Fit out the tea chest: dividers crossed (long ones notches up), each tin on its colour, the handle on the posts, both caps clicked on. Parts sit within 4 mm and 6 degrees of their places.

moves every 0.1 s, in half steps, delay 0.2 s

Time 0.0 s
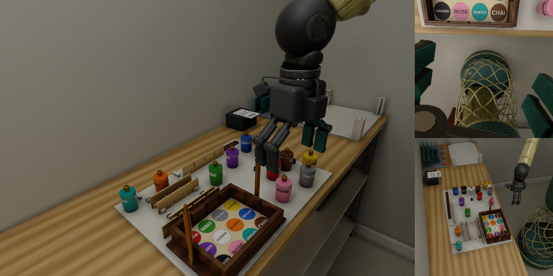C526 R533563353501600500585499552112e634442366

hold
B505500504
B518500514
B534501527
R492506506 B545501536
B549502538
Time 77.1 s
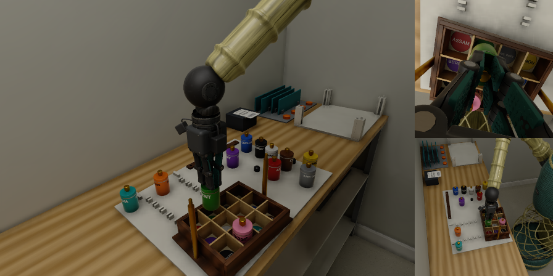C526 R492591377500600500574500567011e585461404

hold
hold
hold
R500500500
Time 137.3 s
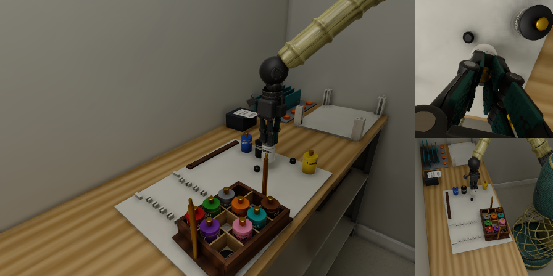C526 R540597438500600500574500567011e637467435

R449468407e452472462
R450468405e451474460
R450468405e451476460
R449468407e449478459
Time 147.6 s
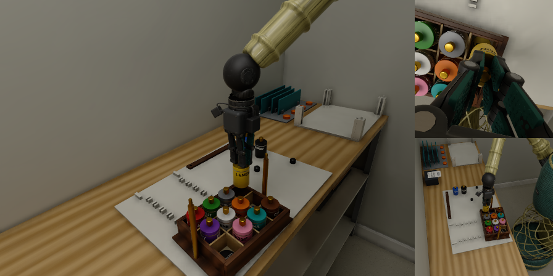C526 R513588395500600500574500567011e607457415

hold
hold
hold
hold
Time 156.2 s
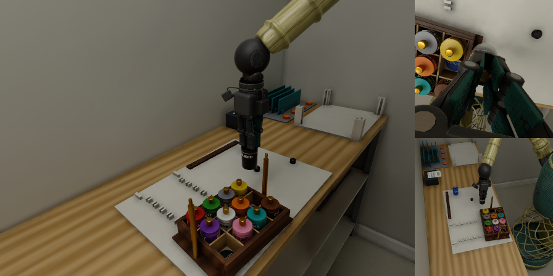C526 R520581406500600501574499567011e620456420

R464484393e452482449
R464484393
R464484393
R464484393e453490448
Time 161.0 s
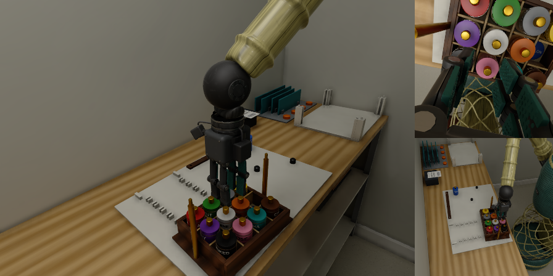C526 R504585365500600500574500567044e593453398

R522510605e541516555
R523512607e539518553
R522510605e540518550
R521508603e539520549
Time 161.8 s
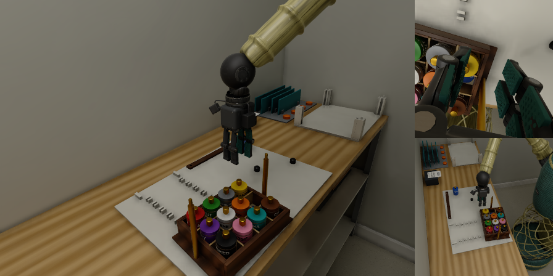C526 R513589408500600499574500567044e609460420

R521508603e538530544
R521508603
R522510605
R522510605
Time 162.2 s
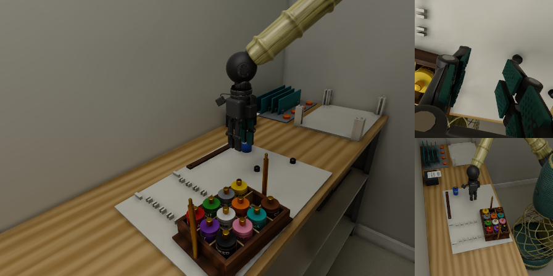C526 R518592433500600500574500567044e619468432

R521510601e530534538
R521510603e528536539
R522510605e525534534
R521510601e521534529
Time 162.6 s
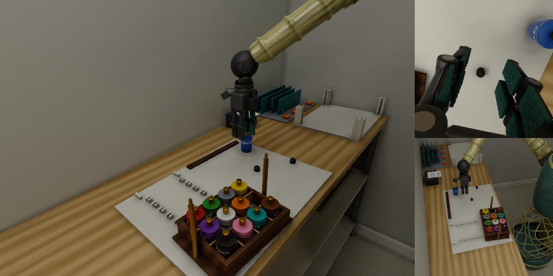C526 R522594455500600500574500567044e625475440

R517508586
R514508566
R508514539
R504520518
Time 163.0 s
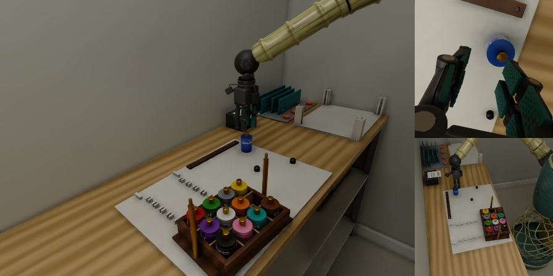C526 R526596473500600499574500567044e628481445

R499514506
hold
R499498498
hold
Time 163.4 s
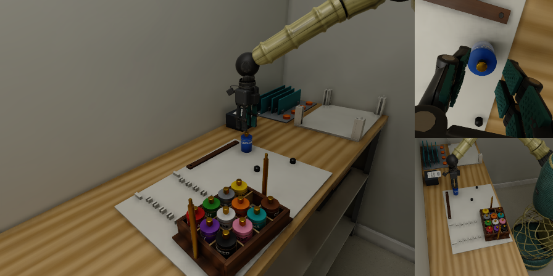C526 R528599480500600500574500567044e628484446

hold
hold
R499500498
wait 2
R499498498
hold
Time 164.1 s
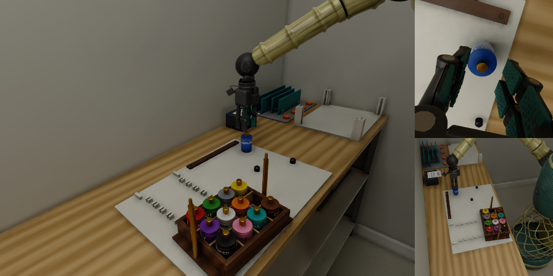C526 R527599479500600500574500567044e628483446

hold
R502514496
R503528495
R502536496e497516510
R500536497500500500485
R500526497
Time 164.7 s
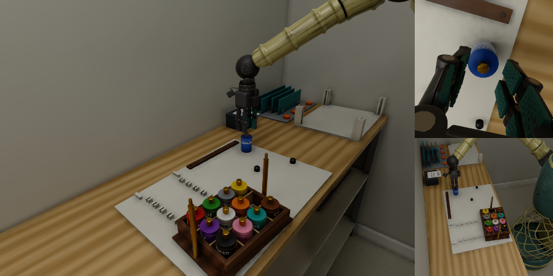C526 R528602479500600500574500567044e627484447

R500510497
hold
hold
R500500500500500500471
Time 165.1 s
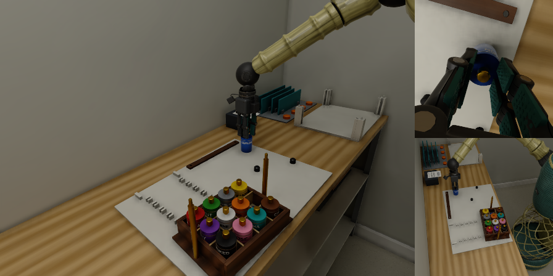C526 R528607478500600500574500567029e626487448

hold
R500500500
hold
R500496500
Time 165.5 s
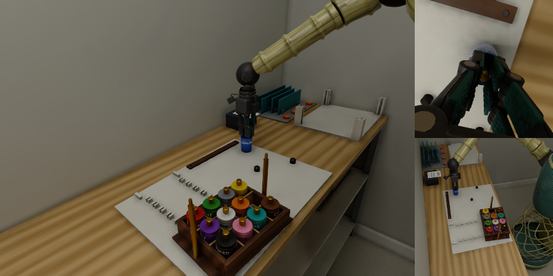C526 R528607478500600500574500567011e626487448

R499484498
R497468492
R486458476
R474458454e492474481
R461460434e480472475
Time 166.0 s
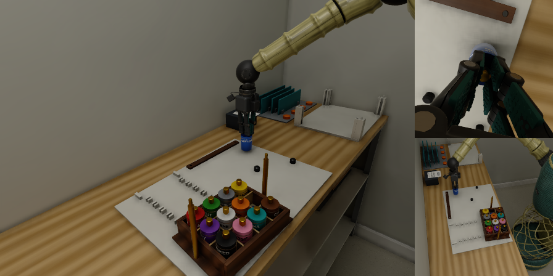C526 R527603477500600500574500567011e626483446

R454460419e471468470
R449462410e463466466
R448460409e461466464
R454462406e465468462
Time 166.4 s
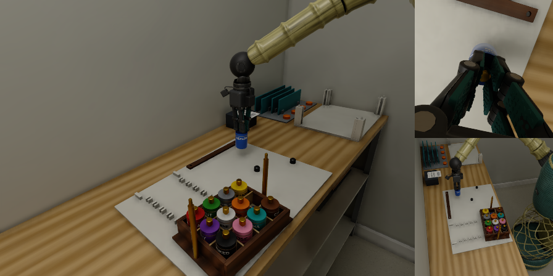C526 R519595463500600500574500567011e620477440

R460462404e472466461
R470460401e478464459
R480460398e485460458
R490460398e493460459
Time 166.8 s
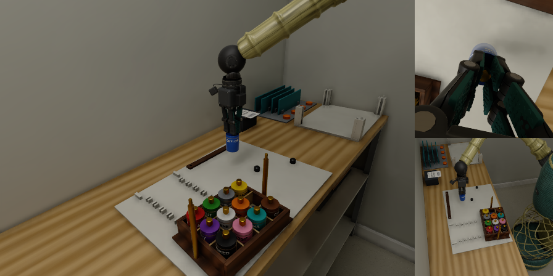C526 R509587443500600501574500567011e614469431

R502460399
R513460400
R523460400e518456458
R531460401e526458462
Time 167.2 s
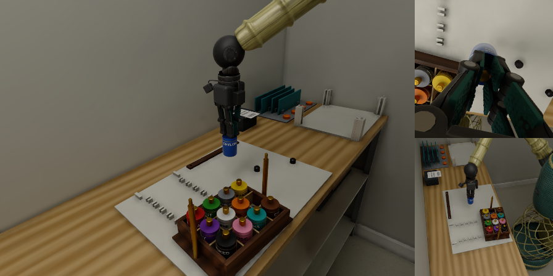C526 R508578421500600501574500567011e613459421

R537464405e527460460
R536474407e523464461
R533488413e514472466
R527520428e494484474
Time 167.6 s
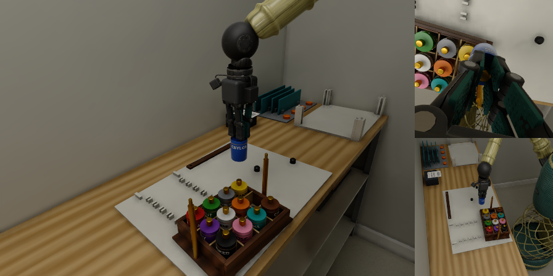C526 R515570400500600501574500567011e618450412

R521554445
R511578469
R504586486
R502570496e461520508
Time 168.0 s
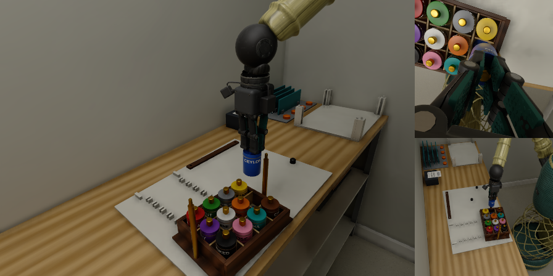C526 R520575387500600501574500567011e616448407

R502546499
R501520502
hold
hold
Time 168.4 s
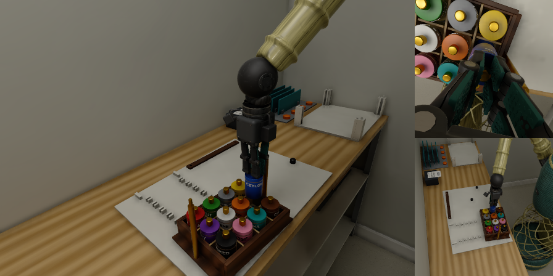C526 R521590385500600500574500567011e607451407

hold
R500508500
R502516499
R500526497
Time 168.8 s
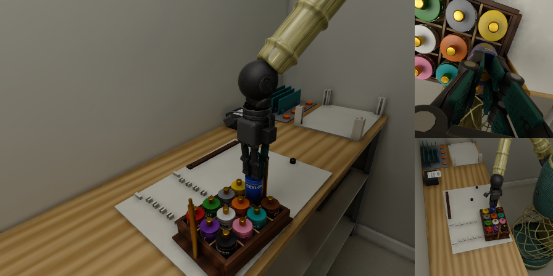C526 R521590385500600500574500567011e606451407

R500534497
R500542500
R500546500
R500540500e474516506
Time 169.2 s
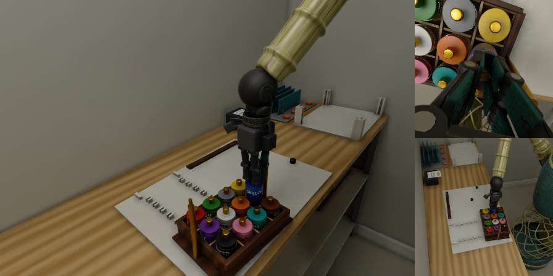C526 R521596385500600500574500567011e603453407

R500530500e482514506
R500514500e491506502
Re497500500
hold
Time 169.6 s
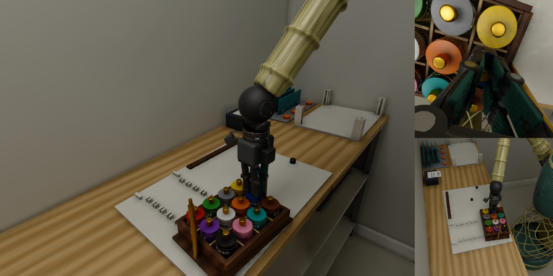C526 R521605385500600500574500567011e597456407

hold
R500500500500500500517
hold
hold
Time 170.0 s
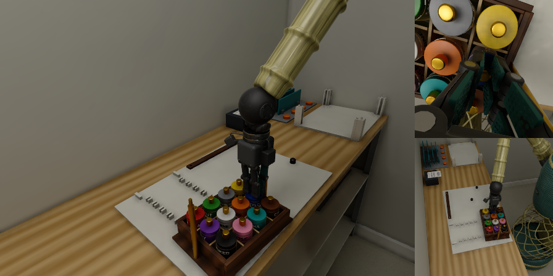C526 R521605385500600500574500567011e597456407

hold
R500498500
R500484500
R500464500
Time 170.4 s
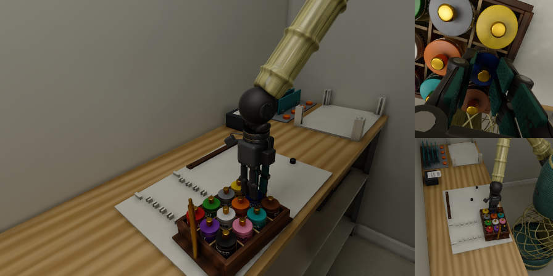C526 R521605385500600500574500567028e597456407

R500432500
R500406500e565472502
R500396497e571472502
R501396502499504498500e567472498
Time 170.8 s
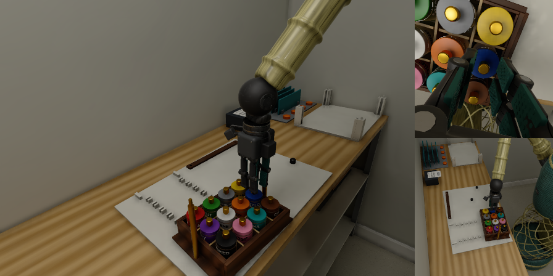C526 R521594385500600500574500567028e606451407

R496402508499516498500e557472488
R494416518500528500518e543474484
R488446543500534500500e523486490
R479476567499536498500e503500500
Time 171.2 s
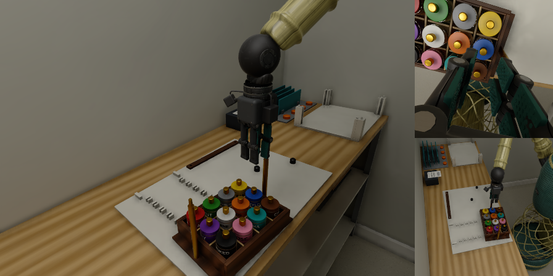C526 R521573386500600500579500561029e619445405

R474510580499536498500e482512509
R472532581500536500500e469516512
R474544580501536502500e463520511
R475546581501538502500e459524512
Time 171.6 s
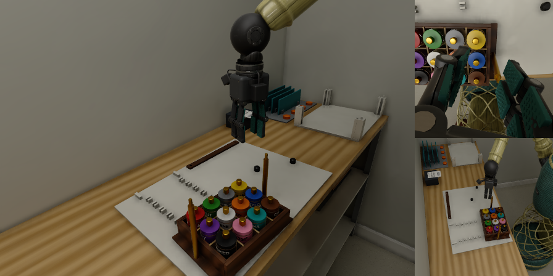C526 R516570400500600500593500538046e616447406

R475546581500538500500e457526514
R475546584502538499500e456528515
R473548582503538500500e457532516
R473546582501538502500
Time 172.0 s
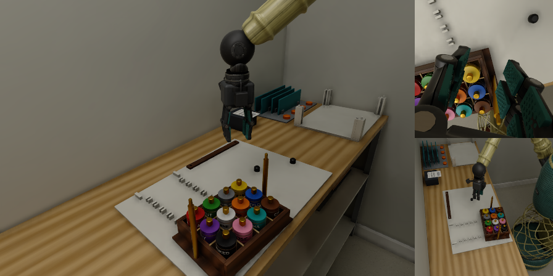C526 R511579418500600499599500511046e608453410

R475546581501538502500
R475546581501538502500
R475546581501538502500e456542522
R473546582503538500500e457546524
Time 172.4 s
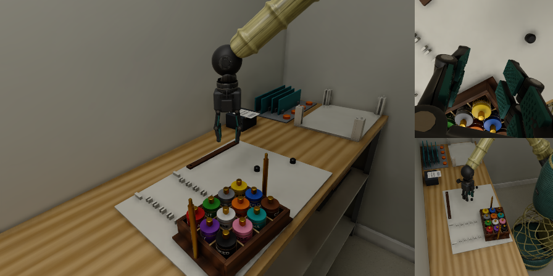C526 R506588433500600499599500486046e601459413

R473546582502538499500
R475546581500538500500
R475544581501538502500
R475546578501538502500
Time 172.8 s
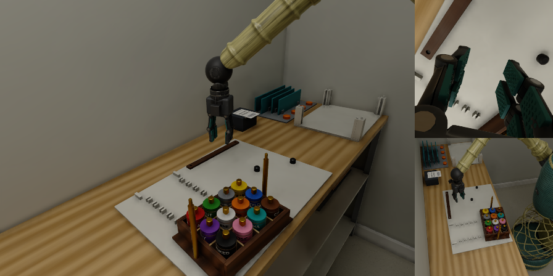C526 R501598451501600500591499458046e592469418

R476546573501534502500e465556523
R480546562503530500500e471552521
R489542537503520500500
R496536514501510502500
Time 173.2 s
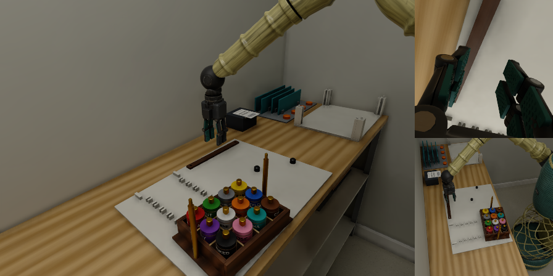C526 R495609469500600499574499433046e582483424

R498520501
R500508500
hold
hold
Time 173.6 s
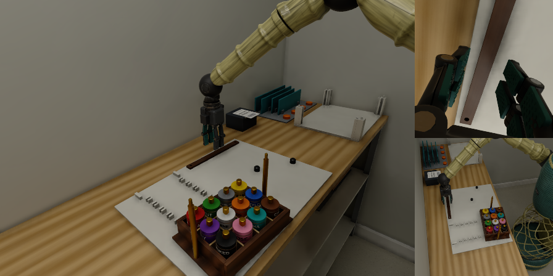C526 R494615473500600500569500428046e580487426

R502516499
R504532499
R506544498
R504540499500500500494
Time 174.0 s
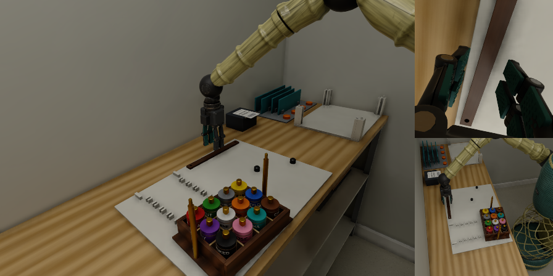C526 R494617473500600500570500428046e579489426

R502528499
R500512500
hold
R502498499500500500460
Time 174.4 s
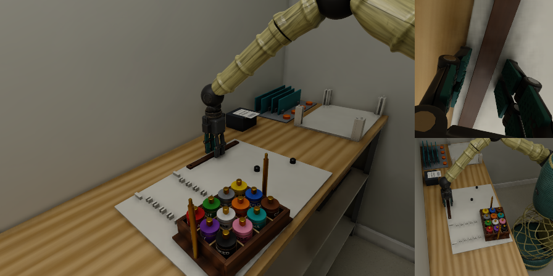C526 R495624473500600500570500428040e577492427

hold
hold
hold
R500496500
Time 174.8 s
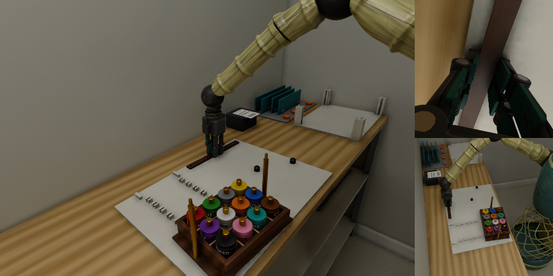C526 R495625473500600500570500428023e577492427

R499484498
R501468494
R503458475e513464484
R506454452e513452474
R507452428e512440460
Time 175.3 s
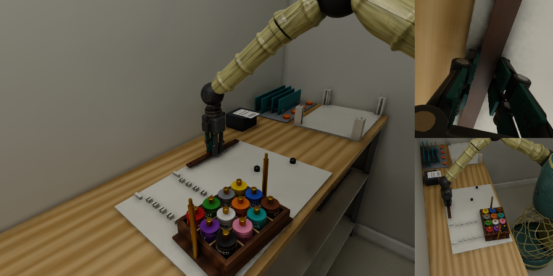C526 R495620472500600500569500428023e579487425

R509452411e510436451
R511454404500502500500e511436446
R511454402e511438446
R510456403e511442446
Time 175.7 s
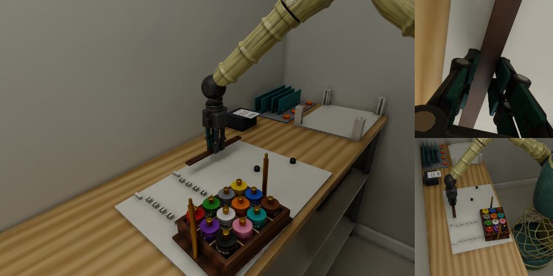C526 R497610456500600500569501428023e581474415

R510454403e511444443
R510454403e512448442
R510454403499502498500e514450440
R510454403e514452440
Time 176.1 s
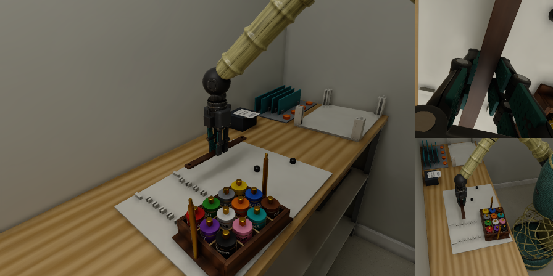C526 R499601435499600501569501428023e584461402

R510454403e517454441
R510454403
R510454403
R510454403
